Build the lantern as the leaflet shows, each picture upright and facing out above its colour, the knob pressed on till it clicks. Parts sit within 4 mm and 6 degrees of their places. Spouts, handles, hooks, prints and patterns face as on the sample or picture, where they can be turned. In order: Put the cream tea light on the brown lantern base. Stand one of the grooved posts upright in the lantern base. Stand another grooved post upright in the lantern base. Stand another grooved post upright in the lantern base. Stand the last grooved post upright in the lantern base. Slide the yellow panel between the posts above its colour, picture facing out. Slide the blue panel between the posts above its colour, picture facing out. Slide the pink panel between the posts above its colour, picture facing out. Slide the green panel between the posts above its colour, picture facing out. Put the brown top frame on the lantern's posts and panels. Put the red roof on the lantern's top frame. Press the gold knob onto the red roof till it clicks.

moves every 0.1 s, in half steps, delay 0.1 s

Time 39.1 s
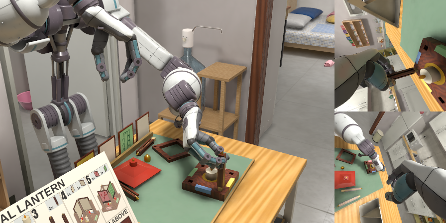C524 R463577484494596473599510513026t521534653i533581655m510581655e339567496 L536643491579545458547500588012t524461653i535429655m513429654e508632647

L500520500
L500522500
L500520500
L502514500
hold
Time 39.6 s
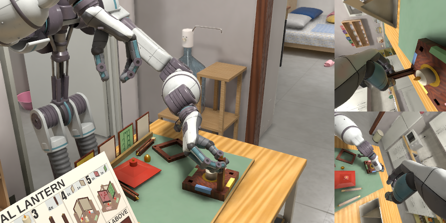C524 R463577484494596473599510513026t521534653i533581655m510581655e339567496 L536646490579545458547500588012t523461653i535429655m513429654e507633648

L500508500
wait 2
L500504500
L500500500t504471489i496513495m495517491
Lt501490498i499504499m498505498
Lt500501500i501500500m501500500
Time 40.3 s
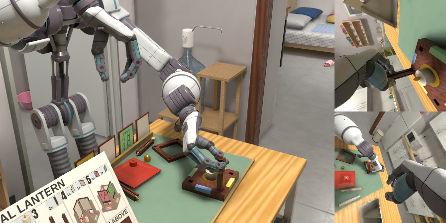C524 R463577484494596473599510513026t521534653i533581655m510581655e339567496 L536646490579545458547500588012t523461653i535429655m513429654e507633647

Li501499500m501499500
hold
Lt500500499i499499500m500499500
Lt500502499i500497499m500497499
Lt499505499i500492499m500491499
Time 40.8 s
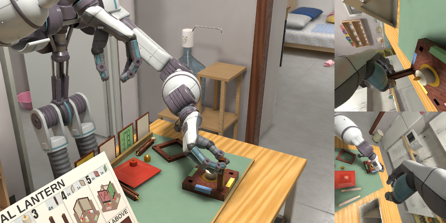C524 R463576483494596473599509513026t521534653i533581655m510581655e339567496 L536646491579545458547500588017t523464653i535427655m513427655e507633647

Lt499506500i499491500m498490500
L500500500t499503500m498493500
Lt499499501i499498501m497498501
Lt499497500i499500500
hold
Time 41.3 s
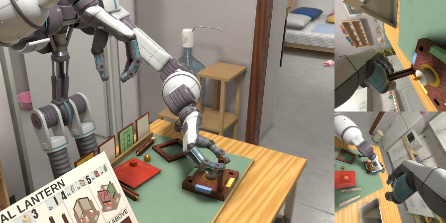C524 R463576483494596473599509513026t521534653i533581655m510581655e339567496 L536646490579545458547500588030t522468653i534418655m510418654e507633647

hold
Lm499500500
R500502502
R499508506502496500500 L496494502
R497518512504494500500t500502500i500498500m500498500 L492486505
R494536521506490497500t500503500i500499500 L487474509
R492554529508484495500t501509498i500496499m499496498 L481464518500502502500
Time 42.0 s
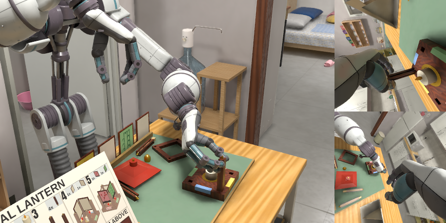C524 R463579486496597474598509517025t521535653i533580655m510580655e338568496 L535644491579545458547500588028t522466653i534418655m509418655e507633648

R491576531512480495500t500501500i500499500m500499500 L475454534499506506500
R490590529514478495500e461528509 L476446550497510510500t500501500i500499500m500499500
R492600525514478495500m500501501e463528509 L480448572495516516500
R494602523514478495500e469528509 L484446588494522523500
R496608520514478497500 L484452598494526527500
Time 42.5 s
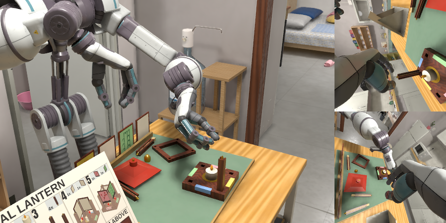C524 R461602493504599485593502536021t521537653i533579655m509579655e328575498 L528631504570551450555507583029t522467653i534418655m509417655e515630659

R495604516512478497500 L487446600492528527500
R495606510512478495500 L487446600492528529500
R495606508514478495500 L486448598492528529500
R497606506514478495500 L486448598492528529500
R499606506512478495500e510534503 L486450598492528529500
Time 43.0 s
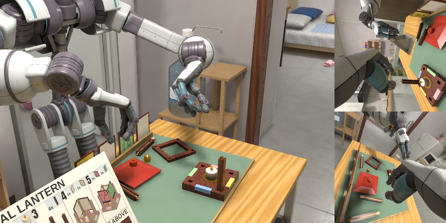C524 R460631498510599498584492554022t521537653i533579655m509579655e324585500 L522618530541560431570527566030t522467653i534417655m509417655e528620689

R498608504512480497500e516536503 L489450599492528529500
R498604502512480497500e522542502 L489448599492528529500
R498596502510482497500e524544504 L486452598492528529500
R498578500508484497500e522538504 L486454596492528529500
R498552498506488497500e518526502 L486456598492528527500
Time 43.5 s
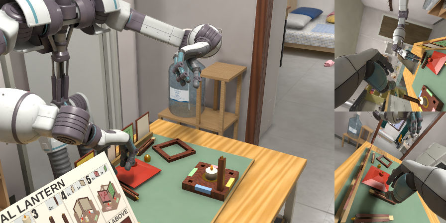C524 R460658499513599511572483567022t521537653i533579655m509579655e329596501 L516605557507561421575549544030t522467653i534417655m509417655e529617714

R498538500504492500500e514518501 L484468596492528527500
R500516502 L488476587492526525500
R502502500500500500500 L490484573494522523500
R500500500 L492496551497516516500
L495500531499510510500
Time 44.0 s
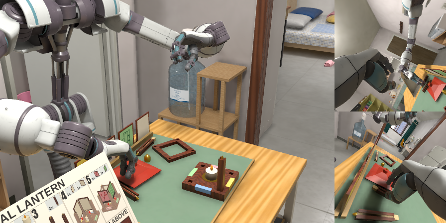C524 R459664499514598514568480570022t521537653i533579655m509579655e332600501 L511597580477554419570567525030t522467653i534417655m509417655e522625728

L499502514499506506500
hold
hold
hold
L500500500
hold
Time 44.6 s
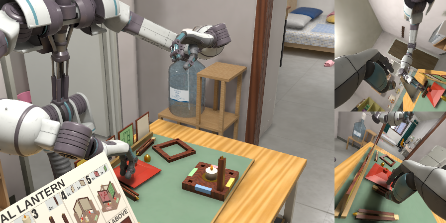C524 R459664499514598514568480570022t521537653i533579655m509579655e332600501 L510597583472552420569570521030t522467653i534417655m509417655e520627730

R500502500
R500510500
R502520500
R502530502
R502534502
R500528500
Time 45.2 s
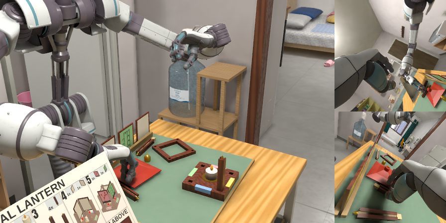C524 R460669500513598514568480570022t521537653i533579655m509579655e332602502 L510597583472553420569570522030t522467653i534417655m509417655e520627730

R500516498
R500506498
hold
R500504502t500501500i500498500m500498500
Rt500504500i500495500m500495500
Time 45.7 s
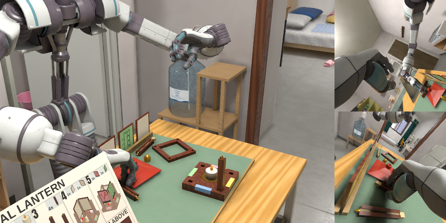C524 R460672499514598514568481570021t521538653i533579655m509579655e333603502 L510597583472552420569570521030t522467653i534417655m509417655e520627730

Ri500495500m500495500
Rt500505500i500495500m500495500
Rt500501500i500499500m500499500
Rt501515496i499494498m500494497
Rt503528490i498488495m499488494
Rt505537484i497483493m499484491
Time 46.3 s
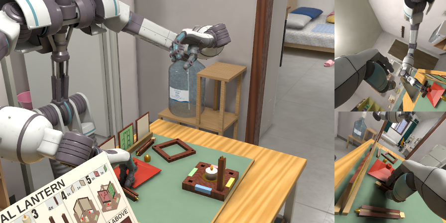C524 R459672499513598514568481570015t521539654i534574655m509574655e333603502 L510597583472552420569570521030t522467653i534417655m509417655e520627730

hold
Rt504536485i497482493m498483492
Rt504535485
hold
hold
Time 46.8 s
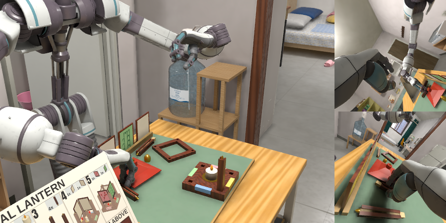C524 R460672499513598514568481570012t521541653i533573654m508574654e333603502 L510597583472552420569570521030t522467653i534417655m509417655e520627730

R500498500 L499494494
R500488500 L497490486
R502472502500496496500 L492496475500500498500e506494481
R503454506499492492500 L487510467e506502475
R505434512499490488500 L487526461e499514470
